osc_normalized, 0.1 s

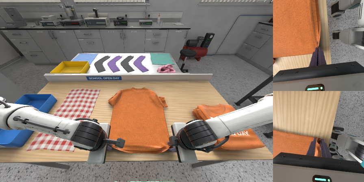R 270 -175 28, 10 0 -99, -99 0 -10, 20. L 268 136 29, 10 0 -99, -99 0 -10, 3. Base. Head 0 46. Camera 151 0 551, 70 0 -72, 0 -100 0

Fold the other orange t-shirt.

[0.000, 0.000, 0.000, 0.000, 0.000, 0.000, 0.67, 0.000, 0.000, 0.000, 0.000, 0.000, 0.000, 0.68, 0.000, 0.000, 0.000, 0.000, 0.000]
